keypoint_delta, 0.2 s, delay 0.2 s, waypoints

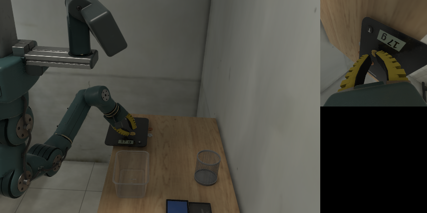R -86 732 1099, 47 82 32, -68 57 -46, 13. Base. Camera 775, 3 49 87, 100 -5 0

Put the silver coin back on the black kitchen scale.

R498482492492502507500497508 B500500500
